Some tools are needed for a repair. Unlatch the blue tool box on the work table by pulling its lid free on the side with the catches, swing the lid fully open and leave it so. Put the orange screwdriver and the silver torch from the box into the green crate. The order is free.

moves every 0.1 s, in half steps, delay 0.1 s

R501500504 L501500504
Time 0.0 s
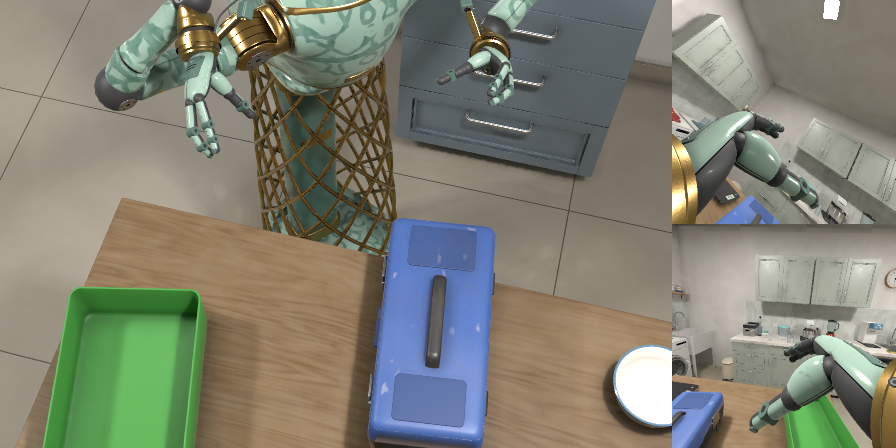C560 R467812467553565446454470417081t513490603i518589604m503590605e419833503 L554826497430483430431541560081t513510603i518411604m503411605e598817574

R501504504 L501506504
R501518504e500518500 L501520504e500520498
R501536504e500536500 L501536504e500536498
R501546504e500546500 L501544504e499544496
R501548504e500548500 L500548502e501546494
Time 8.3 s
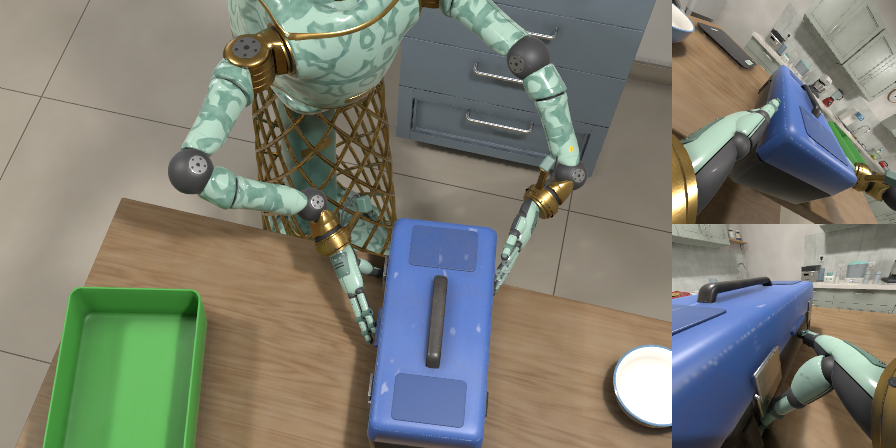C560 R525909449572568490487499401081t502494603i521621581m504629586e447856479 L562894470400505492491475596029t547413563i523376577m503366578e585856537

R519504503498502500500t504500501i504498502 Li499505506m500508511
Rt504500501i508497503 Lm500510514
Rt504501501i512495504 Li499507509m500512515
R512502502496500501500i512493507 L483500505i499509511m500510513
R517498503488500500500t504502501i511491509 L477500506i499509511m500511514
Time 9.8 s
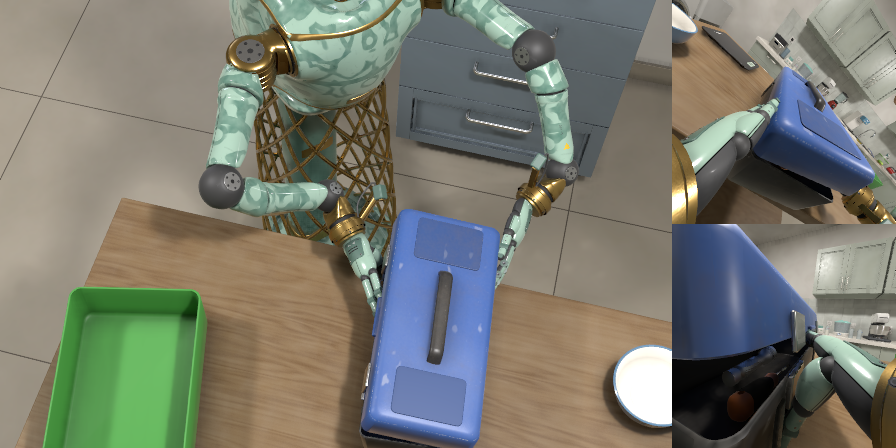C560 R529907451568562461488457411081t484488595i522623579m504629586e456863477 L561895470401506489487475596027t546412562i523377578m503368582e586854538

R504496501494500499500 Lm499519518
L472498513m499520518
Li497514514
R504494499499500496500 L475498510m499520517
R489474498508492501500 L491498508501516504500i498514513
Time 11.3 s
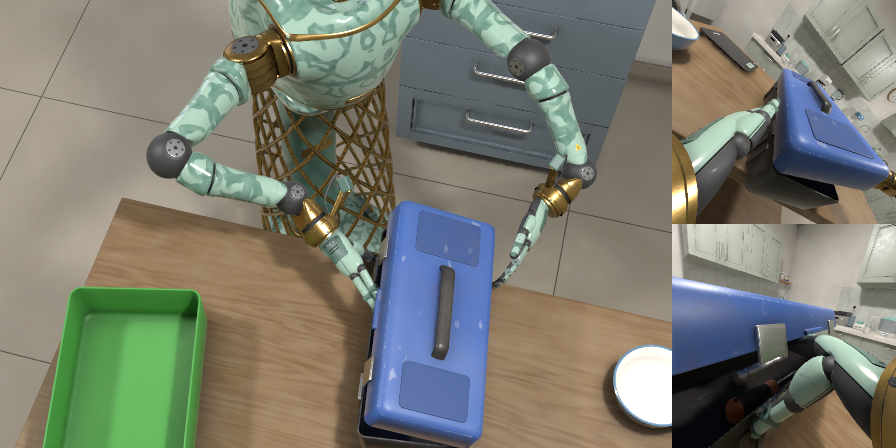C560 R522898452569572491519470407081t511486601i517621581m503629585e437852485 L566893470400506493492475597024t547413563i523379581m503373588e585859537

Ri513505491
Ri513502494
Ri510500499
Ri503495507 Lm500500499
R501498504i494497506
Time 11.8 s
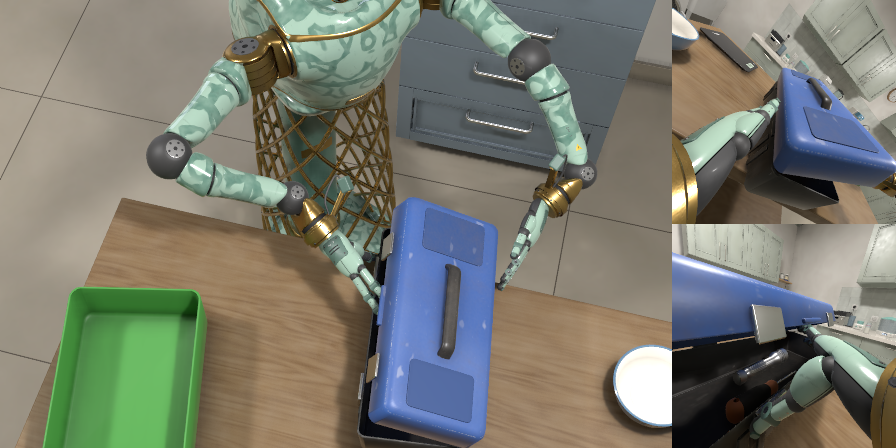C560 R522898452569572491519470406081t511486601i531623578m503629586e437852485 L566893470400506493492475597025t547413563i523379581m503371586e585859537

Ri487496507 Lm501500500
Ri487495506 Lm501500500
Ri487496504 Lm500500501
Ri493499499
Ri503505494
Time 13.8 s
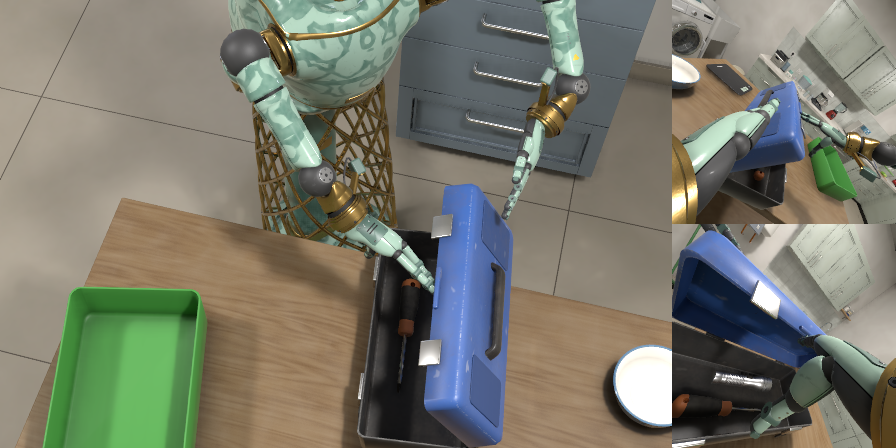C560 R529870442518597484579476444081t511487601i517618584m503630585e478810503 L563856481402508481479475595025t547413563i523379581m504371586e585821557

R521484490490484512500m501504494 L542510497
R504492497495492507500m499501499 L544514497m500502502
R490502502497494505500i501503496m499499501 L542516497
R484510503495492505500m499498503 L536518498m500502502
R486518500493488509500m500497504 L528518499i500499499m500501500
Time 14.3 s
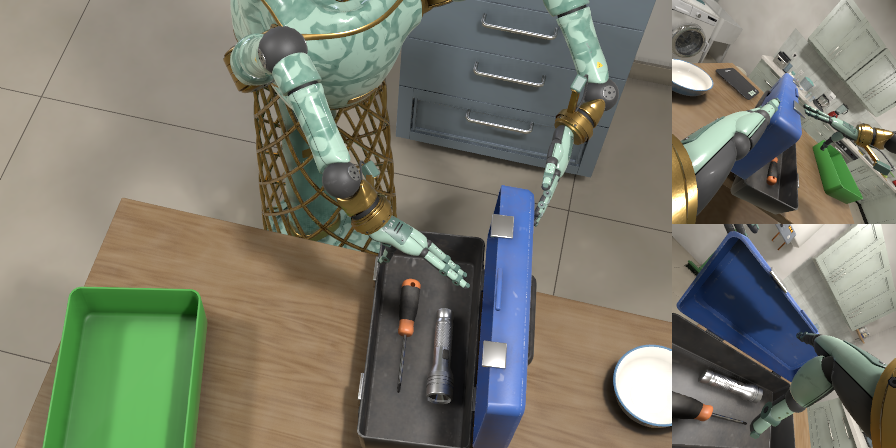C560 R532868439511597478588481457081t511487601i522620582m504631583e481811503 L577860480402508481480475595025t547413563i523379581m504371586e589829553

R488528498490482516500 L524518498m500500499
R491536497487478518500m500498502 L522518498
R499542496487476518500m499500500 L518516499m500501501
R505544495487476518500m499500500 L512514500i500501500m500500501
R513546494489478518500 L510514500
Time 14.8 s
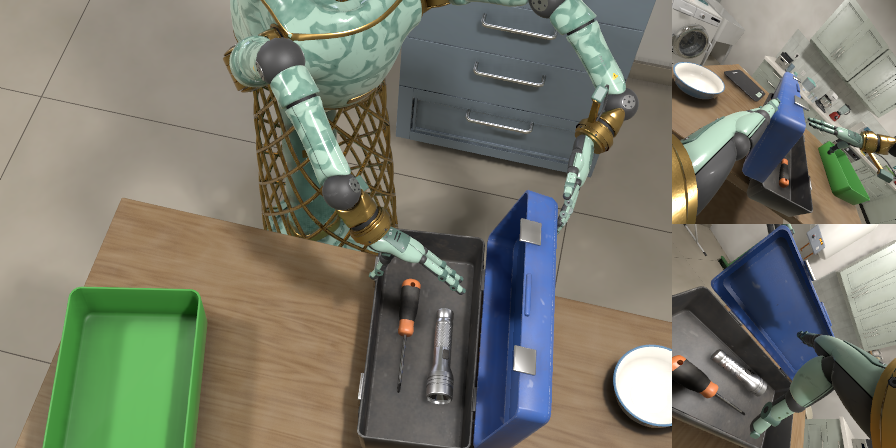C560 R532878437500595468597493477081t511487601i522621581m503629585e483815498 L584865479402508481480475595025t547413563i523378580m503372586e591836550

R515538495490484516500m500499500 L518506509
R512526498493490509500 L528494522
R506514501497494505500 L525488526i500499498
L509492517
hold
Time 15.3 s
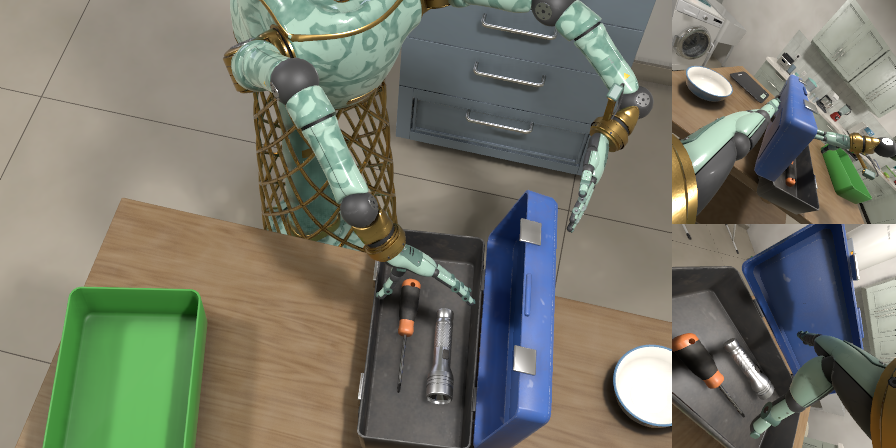C560 R535884436495593463599500487081t511487601i522621581m503628585e487819496 L590864482402508481480475595024t547413563i522381583m503371586e593838551

hold
hold
hold
hold
R494502503 L492498501
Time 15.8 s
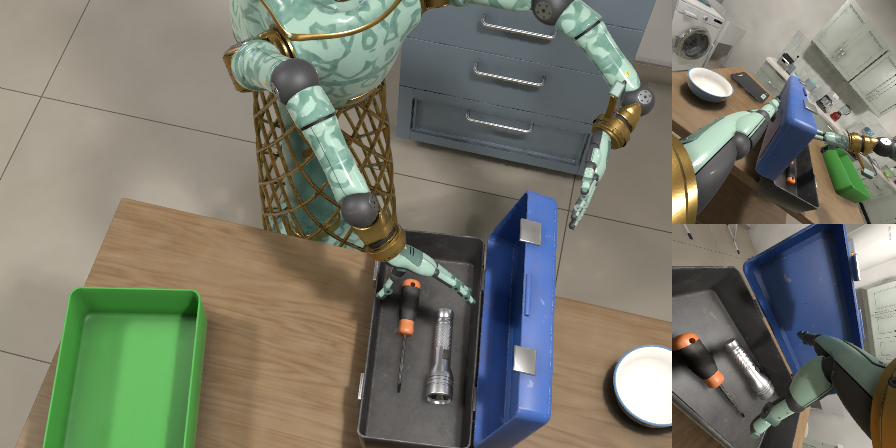C560 R535884436495593463599500487081t511487601i522621581m503628585e487819496 L590865482402508481480475595024t547413563i522381584m503371586e593839551

R492502503
Ri500501499
hold
hold
R498506512498500502500t501504502i499494506m500490509 L495498509
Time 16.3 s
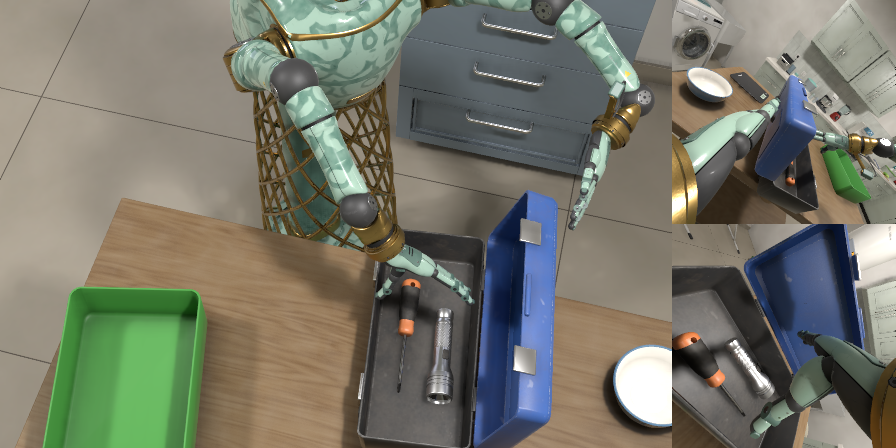C560 R534884436495593463599500487081t511487601i523622580m503628585e487819495 L590864481402508481480475595024t547413563i522381584m503371586e592838551

R498512525499500504500t502515503i495460525m500450520 L497496519
R496522539499500506500t501516503i495455524m500451518 L499494531
R498534549499500508500i497462514 L503492540
R498546549499498508500t500508500i499485503m500487500 L504490550e511488533
R496556539499498508500i500493501 L505488556e512488538
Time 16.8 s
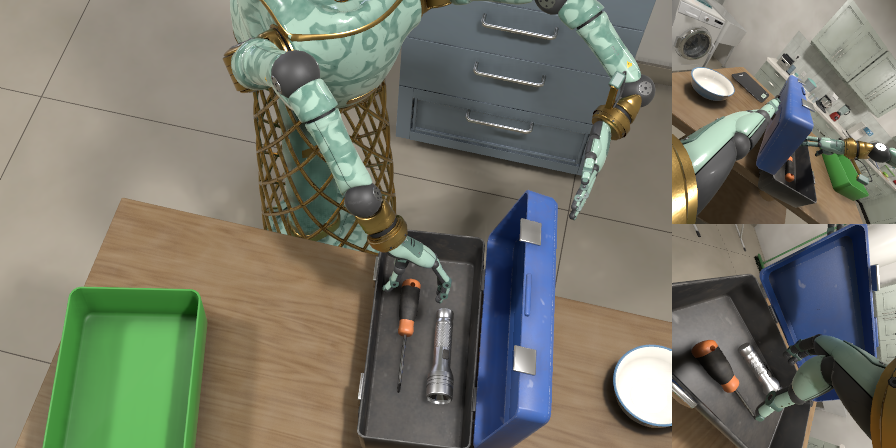C560 R534892446489592462599506487061t512503605i518575605m503578605e488817498 L591863490402508481479476595024t547413563i522381584m503371586e594834558

R495556521i500497500m500495500 L504490550
R495550507500502502500t501511499i500485500m500488501 L503492540
R494538501t500503498i500495500m500493500 L501492528
R496524501t500497499i500503500m500501500 L499494518
R496510501 L496498511
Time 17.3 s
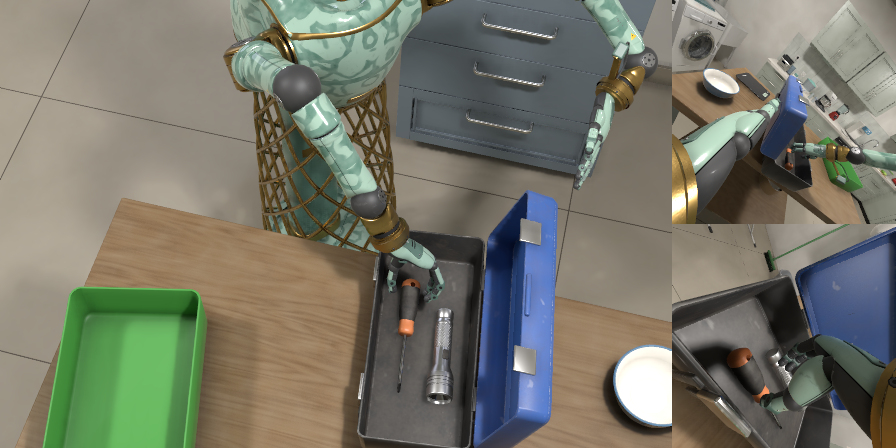C560 R534904448486591462599509487046t513510605i518568606m503569605e487823493 L593861499402508481479475595024t547413563i522381584m503371586e595830565

hold
Rm500501500
hold
R496506503t500505500i500496500m500496500
R496530503t500506500m500495500
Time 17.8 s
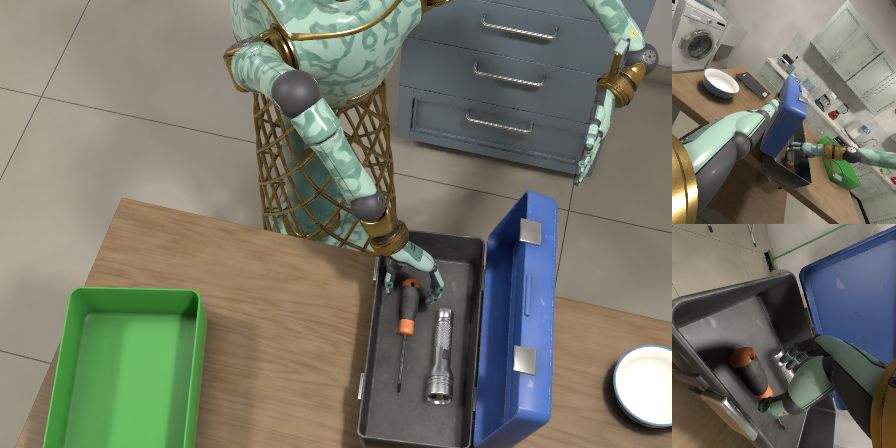C560 R534904448486591462599509487054t512506604i518573605m503573605e487823492 L593861500402508481480476595024t547413563i522381584m503371586e595830566

R494554503t500506500i500495500m500495500
R494554501t500505500i500495500m500495500
R496542499t500504500i500495500m500495500
R496522501t500504500i500495500m500495500
Rt500504500i500495500m500494500
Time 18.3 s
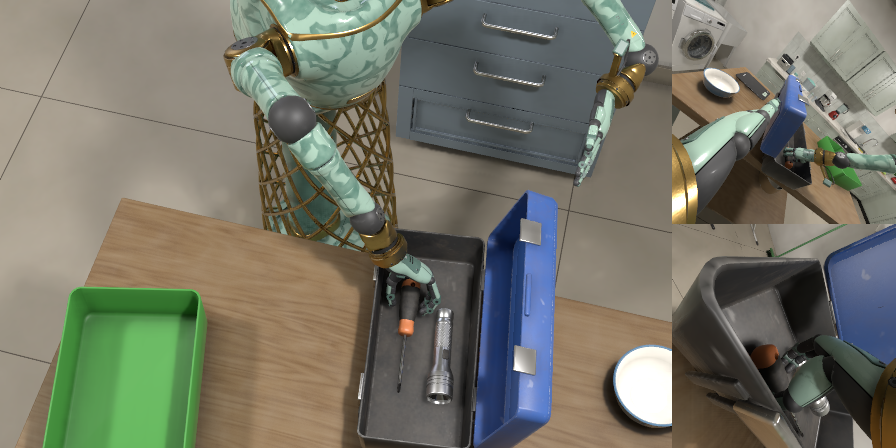C560 R534916448486591462599509487037t513515604i518564605m503564606e486832486 L593861500402508481480475595024t547413563i522381584m503371586e595830566

Ri500495500m500494500
Rt500504500i500495500m500494500
Ri500494500m500494500
Rt500499500i500494500m500500499
Rt500506499i500496499m500497499
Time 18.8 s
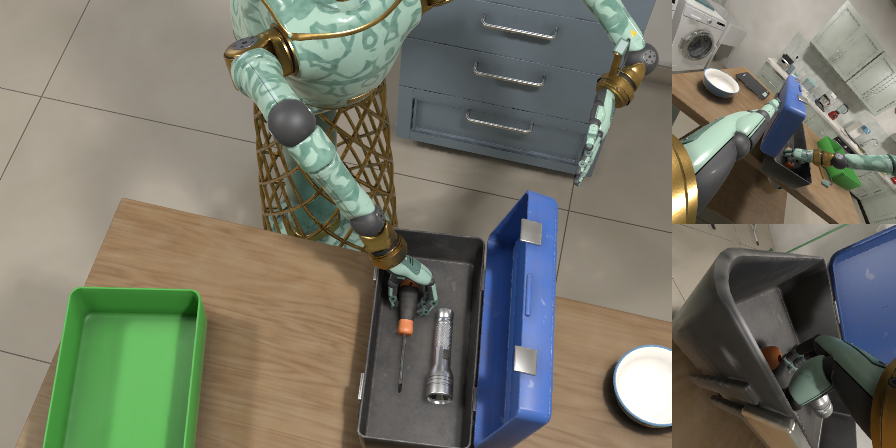C560 R534916448486591462599509487029t513516605i518557606m503558606e486832486 L593861500402508481480475595024t547413563i522381584m503371586e595830566

Rt502520495i500490496m500493497
Rt503532489i499483493m500489496
Rt504534487i499481492m501488495
Ri499480493
R496492503
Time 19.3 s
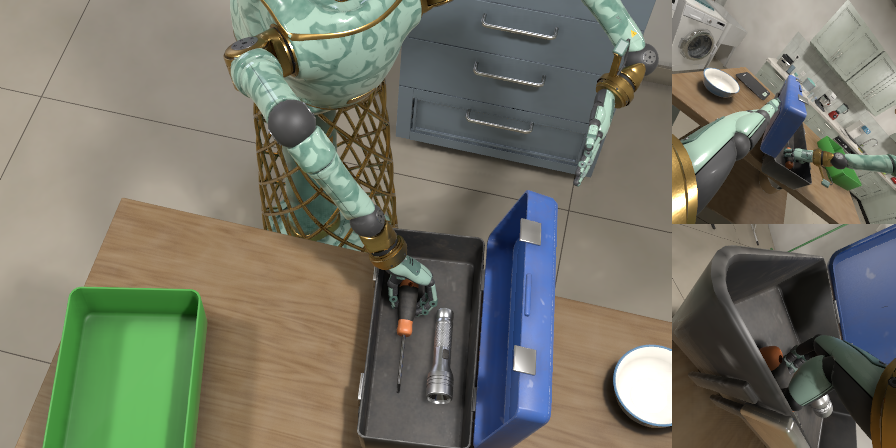C560 R534916448486591462599509487026t513519604i517557605m503557605e486832486 L593861500402508481480475595024t547413563i522381584m503371586e595830566

R497480505
R497458507t503532488
R497436509
R495414509
R487404508
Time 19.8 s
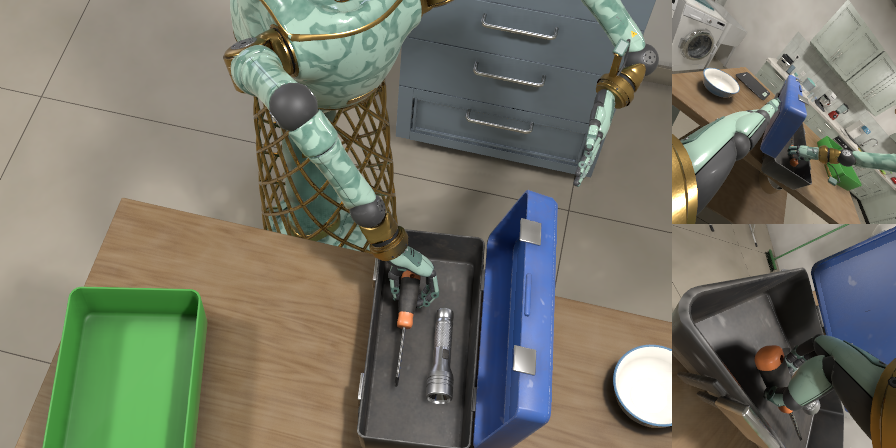C560 R534902449487591462599509487026t514519604i516557605m504557605e487821494 L593861500402508481480475595024t547413563i522381584m503371586e595830566

R466416504500502500500
R439436496500504502500e481464534
R406460485500506502500e458474515
R383480481500508502500t501532487i501479492e437482498
R371492479500508502500e428490494
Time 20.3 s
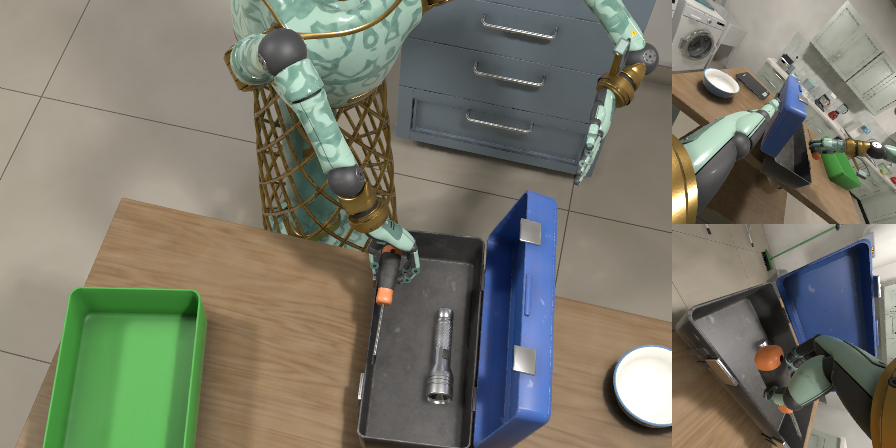C560 R519886448485591463598510484026t514519604i516557605m504557605e475810502 L593861500402508481480476595024t547413563i522381584m503371586e595830566

R369496479501508504500
R369496479501508504500
R369494479501510504500
R369494479499510504500
R369496479499508506500t505532488i497480493m499486495
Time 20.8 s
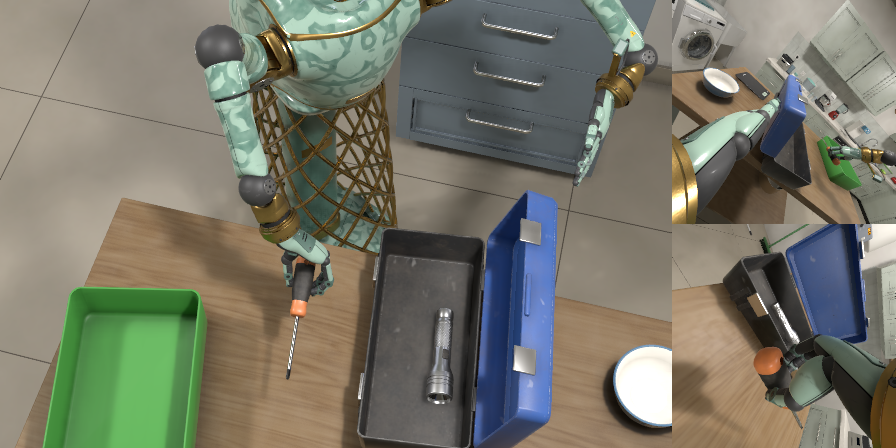C560 R483884441481592465596511476026t511519604i520556605m504558605e455810504 L593861500402508481480475595024t547413563i522381584m503371586e596830566

R369496479501508506500
R369494479501510504500e464520490
R368494477499510504500
R369496479499510506500e470532477
R369494479501510506500e475540470
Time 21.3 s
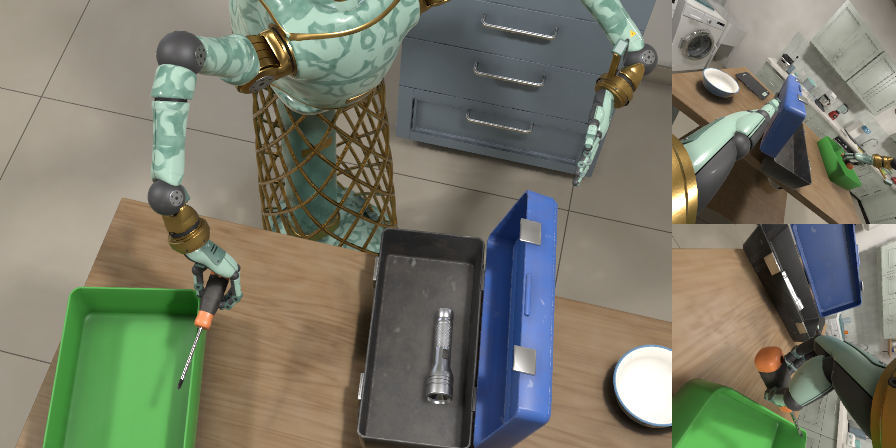C560 R444883435476591467594513468026t512519604i517557605m502557605e442816502 L593861500402508481480475595024t547413563i522381584m503371586e596830565

R373494479501508506500e470552466
R388500482499508506500e466560467
R409508487499506504500e470564468
R438510492499504504500
R465510498499504504500
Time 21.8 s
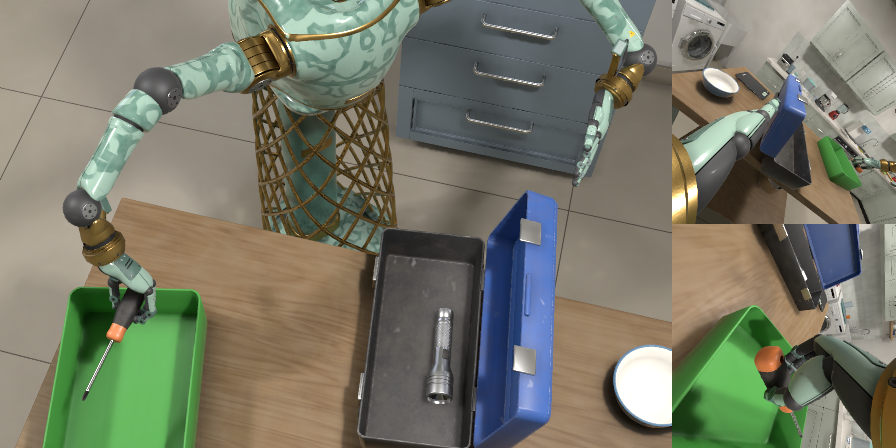C560 R416883429472591469592515463026t513519604i517557605m502557605e434830495 L592860499402508481479475595024t547413563i522381584m503371586e596830565

R486506502
hold
R503498504
hold
R501502504
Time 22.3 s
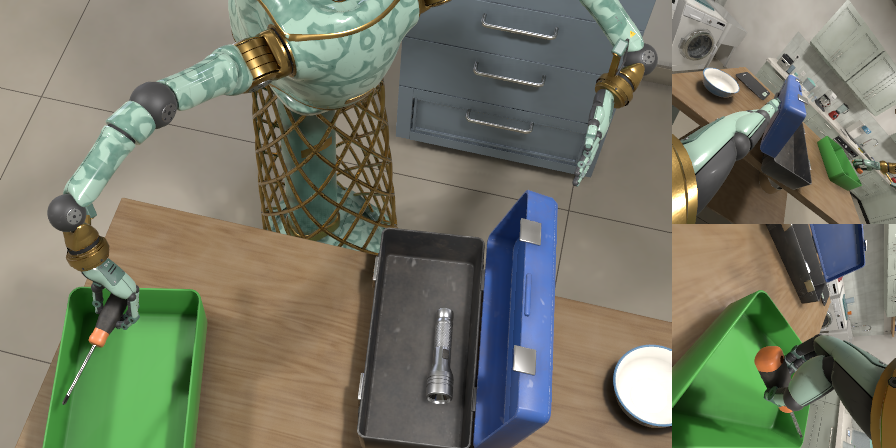C560 R415884429471591469591516462026t513519604i517557605m502557605e433832494 L593861500402508481480475595024t547413563i522381584m503371586e596831566

R499518504
R498540502
R496570501
R496592499 L501500504
R495594497
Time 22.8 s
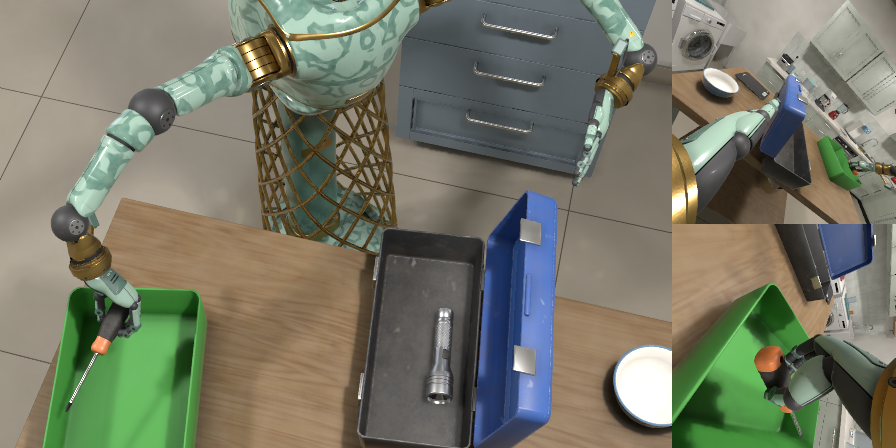C560 R414896428471591469591516462026t513519604i517557605m502557605e431840492 L593861500402508481480475595024t547413563i522381584m503371586e596830565

R496584499
R498562502
R499538504
R501522504
R503512506
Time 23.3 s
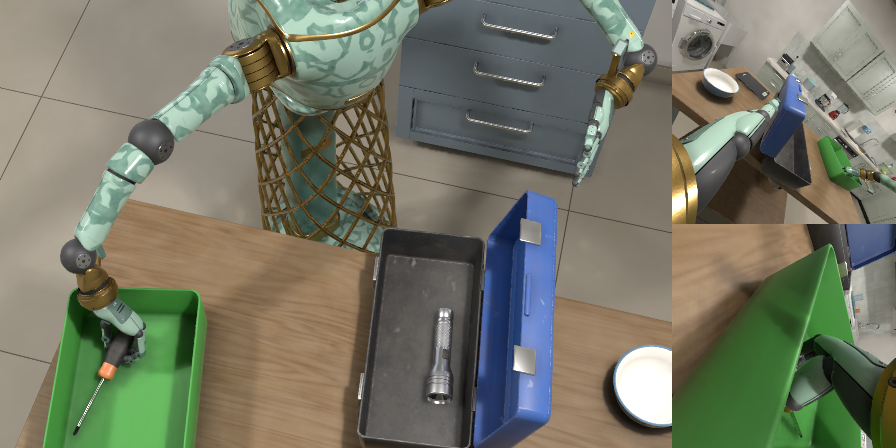C560 R412916427471591469591516462025t513519604i517557605m502557605e430852489 L593861500402508481479475595024t547413563i522381584m503371586e596831566

R503504506
hold
hold
R503496504t502525492i500485495m501491497
R503492504t500509498i500495499m500497499
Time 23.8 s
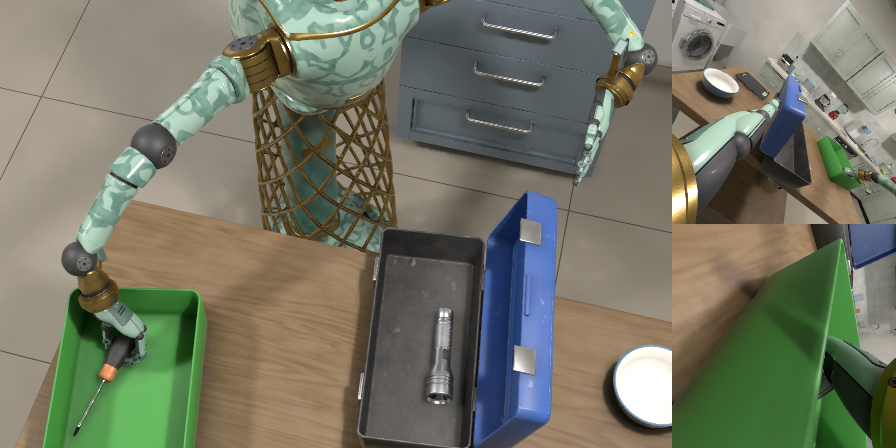C560 R412916427471591469591516462025t513519604i517556605m502557605e430853489 L593861500402508481480475595024t547413563i522381584m503371586e596831565

Rt500499500i500501500m500501500
Rt500498500i500502500m500502500
Rt500497500i500503500m500503500
Rt500497500i500504500m500504500
Rt500491500i500511500m500511500
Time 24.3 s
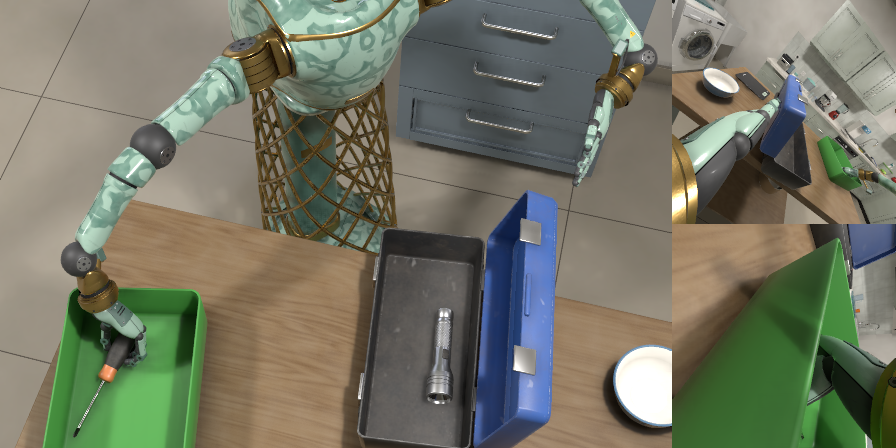C560 R412915427471591469591516462032t513515604i517560605m502560606e430853489 L593861500402508481480475595024t547413563i522381584m503371586e596831566

Rt500493500m501510500
hold
Rt500499500
R503490508t500498500i501503500m500502500
R503474508
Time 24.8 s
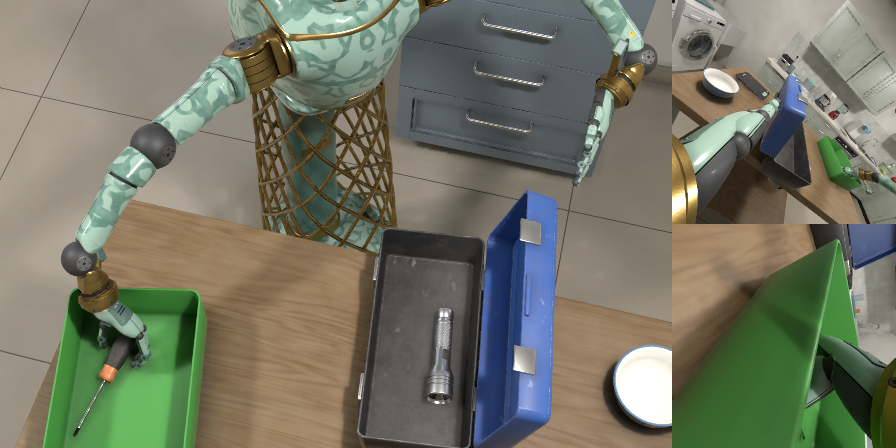C560 R412915427471591469591516462050t512508604i517571605m503571606e430852490 L593861500402508481480475595024t547413563i522381584m503371586e596831565

R506448509
R510420511
R516406513
R531406513500498498500
R555424511501496496500e532434509
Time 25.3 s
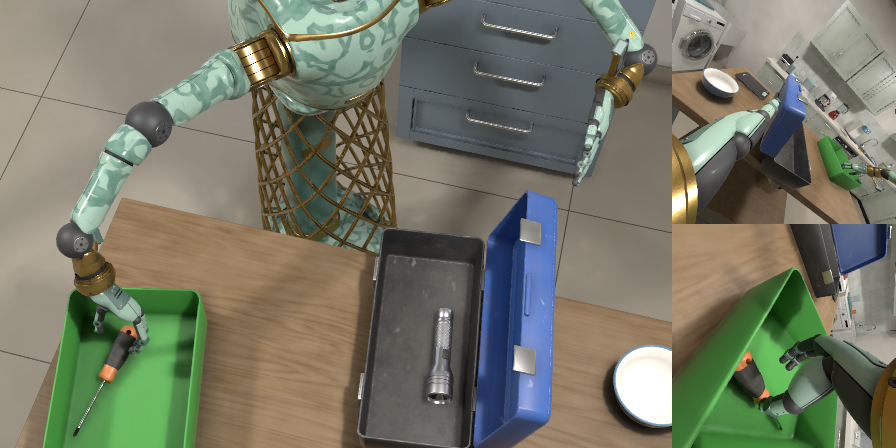C560 R415897428471591469591516462053t512507604i518572605m503572606e431835494 L593861500402508481480475595024t547413563i522381584m503371586e596831565

R584452508501496494500e541438505
R609476506501494492500
R625492506501492492500
R633502504500492490500
R634504504500492490500
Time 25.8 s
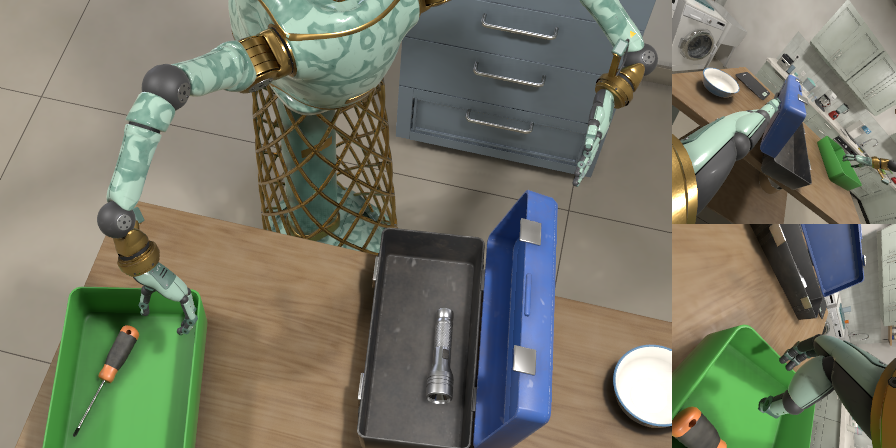C560 R442888429478592469594511467053t512507604i518572605m503572606e443821496 L593861500402508481480475595024t547413563i522381584m503371586e596830565

R636502504500490490500
R636502504500490488500
R636504504500492488500
R636504504500492488500e561504476
R634502502500490488500e567510475
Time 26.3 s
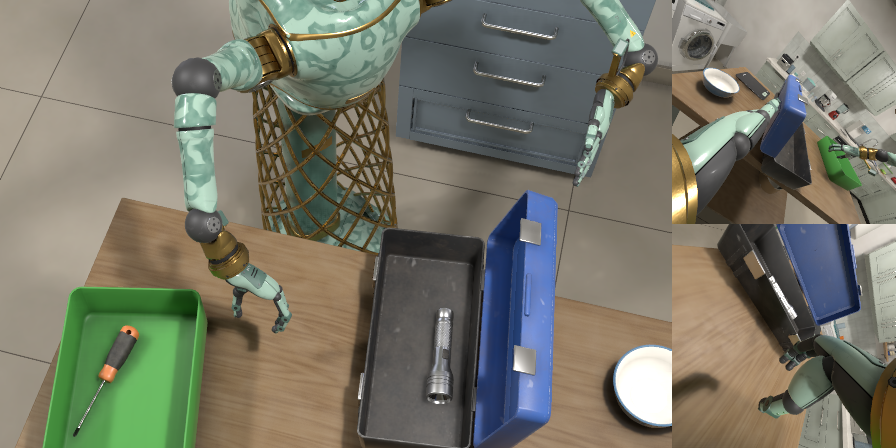C560 R480889430488594468596503474053t512507604i518572605m503572606e456818493 L593861500402508481480475595024t547413563i522381584m503371586e595830565

R634502502500490488500
R636502502500492488500
R636504504500492488500
R634504504500492488500
R632502502500492486500
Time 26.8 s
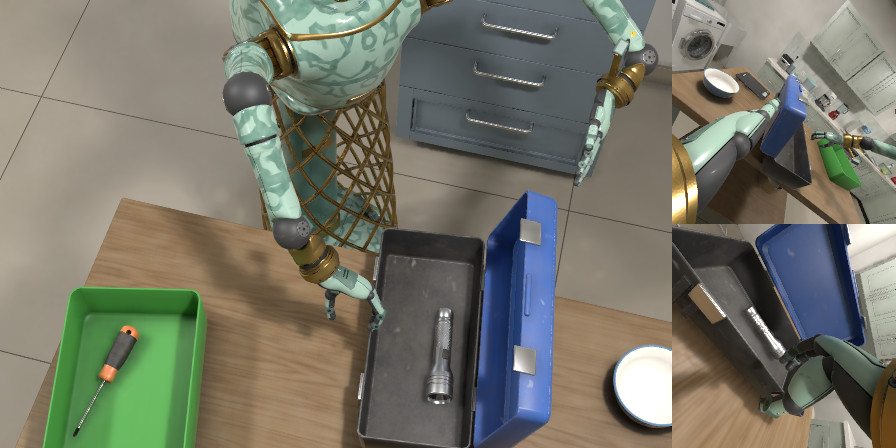C560 R521890430499595468598495482053t512507604i518572605m503572606e476822489 L593861500402508481480475595024t547413563i522381584m503371586e595830566

R624508502500492488500
R606522501500492490500
R577536499500494490500
R542550499
R516550499
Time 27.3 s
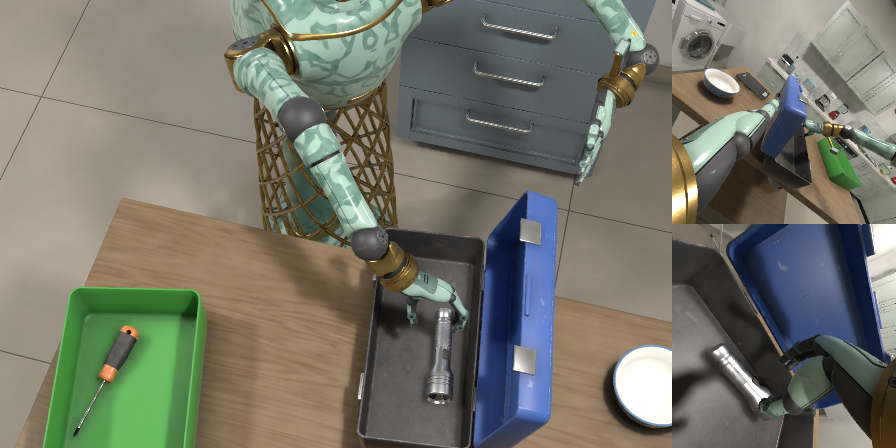C560 R546896430507595469598488487053t512507604i518572605m503572606e491837486 L594861500402508481480475595024t547413563i522381584m503371586e595830566

R502538500
R496522503
R495508505
hold
hold
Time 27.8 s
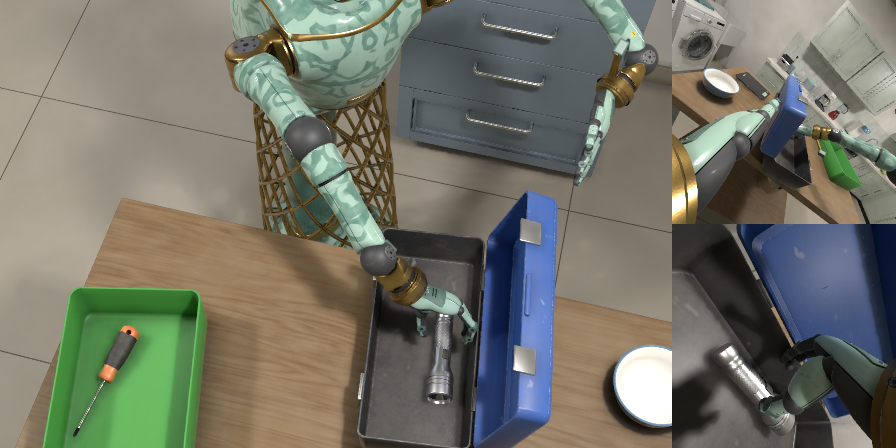C560 R548903429508595469598487487053t512507604i518572605m503572606e492841484 L593861500402508481480476595024t547413563i522381584m503371586e595830566

R494500503
R493516497t500505500i500495500m500495500
R494546487496500501500
R494558487t500505500i500495500m500495500
R495550495t500505500i500495500m500494500
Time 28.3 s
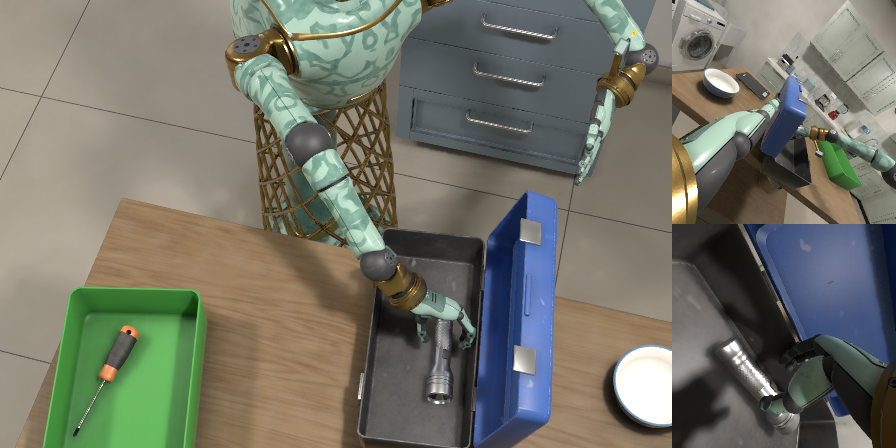C560 R548911426508594468598487487044t512511604i518568605m503567606e493850483 L593861500402508481480475595024t547413563i522381584m503371586e595830566

R496530501i500495500m500494500
R495510507t500504500i500495500m500494500
R493500509t500504500i500495500m500494500
Rt500504500i500495500m500494500
Rt500504500i500494500m500494500
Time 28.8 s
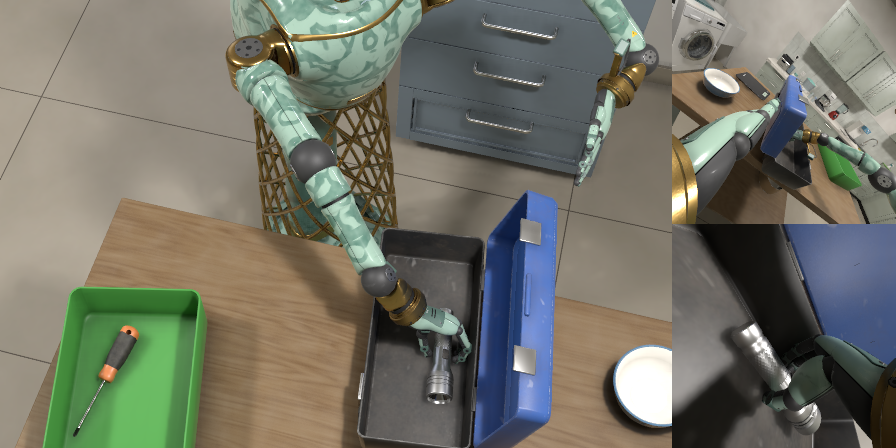C560 R548916426508594467598487487031t513516605i518561605m503559606e493854483 L593861500402508481480476595024t547413563i522381584m503371586e595830566

Rt500504500i500494500m500499499
Rt500499500i500494500
Rt500499500i500494500
Rt500506499i500496499m500497499
Rt502521495i499490496m500493498
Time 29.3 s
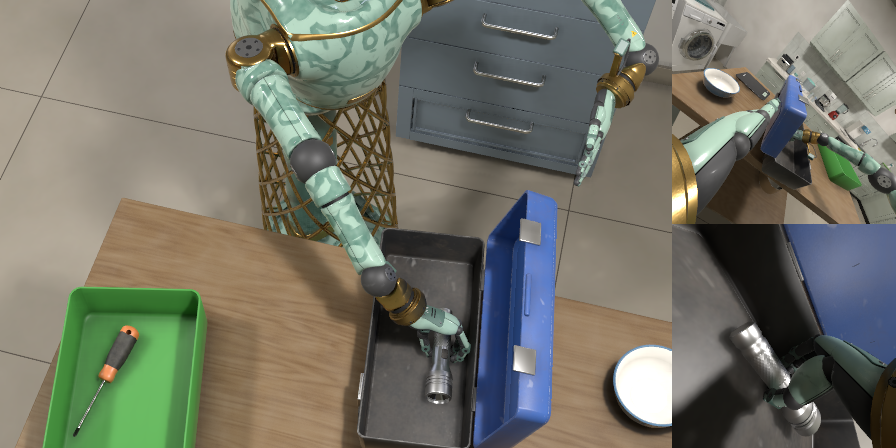C560 R548916426508594467598487487026t513517605i518553606m503557605e493854483 L593861500402508481480475595024t547413563i522381584m503371586e595830566

Rt503532489i499484493m501490497
Rt504534486i499481491m501489496
R493496507i499479491m501488495
R493490507
R493478507
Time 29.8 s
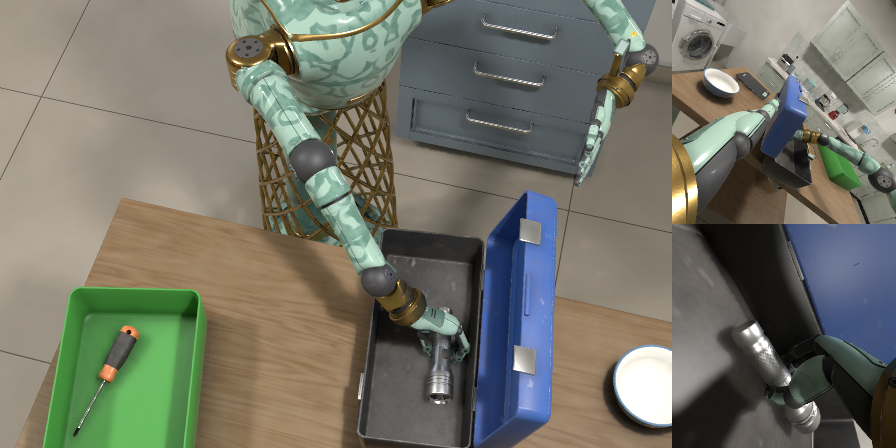C560 R548915426508594467598487487020t513521604i519552605m504556605e493854483 L593861500402508481480475595024t547413563i522381584m503371586e595830566

R491456510
R492434512
R488412514e505440515
R482402513498502500500
R463412510500504500500
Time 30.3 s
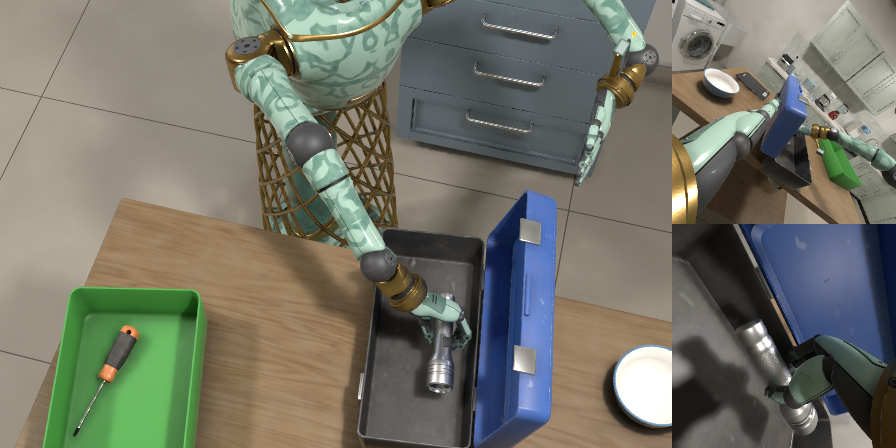C560 R547898427508594467598487487020t514521604i518553605m504556605e492837486 L593861500402508481480475595024t547413563i522381584m503371586e595830566

R436434507502508502500
R407460501501512504500
R384478497501514506500
R372490497503516506500
R370494497503516506500
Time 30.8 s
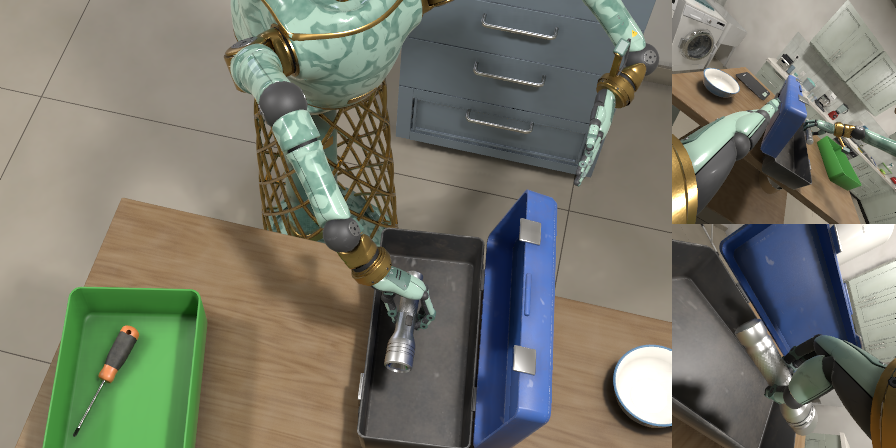C560 R525885427502595468597490478020t514521604i518553605m504556605e476821489 L593861500402508481480475595024t547413563i522381584m503371586e595830566

R369494495503518508500e451484508
R369496495503518508500e457488509
R369496495501516508500
R369494495501516508500
R369494495504518510500
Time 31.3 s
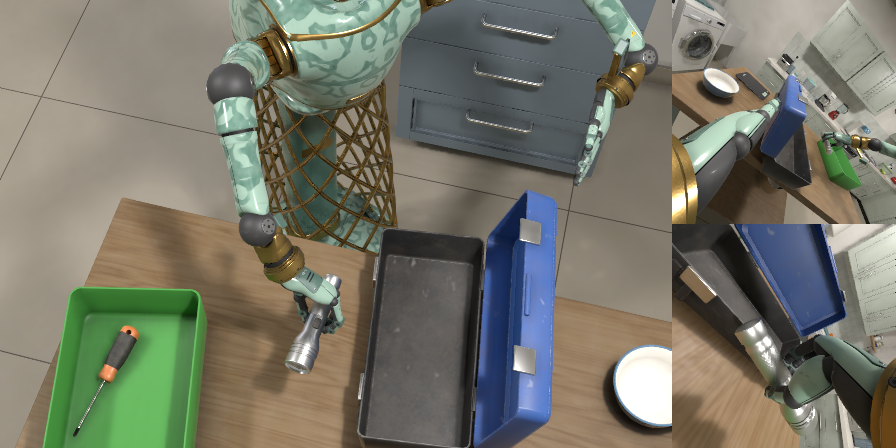C560 R489884425493595471593496463020t514521604i518553605m504556605e459817493 L593861500402508481480475595024t547413563i522381584m503371586e596830566

R369494495504518510500
R369494495501518508500
R369494495501518508500
R369494495502516510500e474526488
R374494497502516510500
